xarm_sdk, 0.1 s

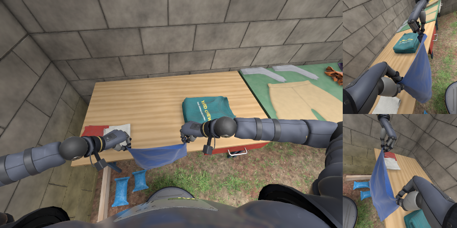R 366 -91 1016, -6 15 -99, 60 80 8, 0, tips 11 40 124, 17 50 125, 6 45 63, -10 43 56, -22 42 51. L 357 174 1016, -3 -15 -99, -73 67 -8, 0, tips 13 -42 124, 24 -47 124, 6 -49 126, -10 -43 56, -22 -42 51. Base. Head -5 55. Camera 122 -6 1596, 57 -5 -82, -9 -100 0
right.set_servo_cartesian([366.1, -91.4, 1015.8, 175.4, -7.9, 143.9])
right.set_gripper_position(0)
right.move_thumb(10.7, 40.4, 124.4)
right.move_index(17.0, 50.4, 125.3)
right.move_middle(6.5, 45.0, 62.8)
right.move_ring(-9.8, 43.0, 55.9)
right.move_little(-21.8, 41.6, 51.2)
left.set_servo_cartesian([356.7, 173.7, 1015.9, -175.1, -7.4, -133.2])
left.set_gripper_position(0)
left.move_thumb(13.4, -42.1, 123.9)
left.move_index(24.3, -46.8, 124.4)
left.move_middle(6.1, -49.4, 126.4)
left.move_ring(-10.0, -43.1, 55.9)
left.move_little(-21.8, -41.6, 51.0)
base.move(0.0, 0.0, 0.0)
head.move(-5.0, 55.0)

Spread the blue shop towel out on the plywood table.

right.set_servo_cartesian([389.5, -91.2, 1012.7, 173.0, -5.2, 140.2])
right.move_thumb(19.4, 74.1, 107.8)
right.move_index(23.6, 17.6, 106.8)
right.move_middle(6.5, 44.2, 63.4)
right.move_ring(-9.9, 43.3, 55.7)
right.move_little(-21.0, 40.9, 51.4)
left.set_servo_cartesian([379.2, 176.1, 1012.8, -173.2, -4.8, -127.4])
left.move_thumb(19.2, -73.5, 107.6)
left.move_index(18.1, -32.7, 117.9)
left.move_middle(4.4, -31.7, 116.1)
left.move_ring(-10.2, -43.4, 55.8)
left.move_little(-21.4, -41.4, 51.2)
head.move(-4.9, 55.0)
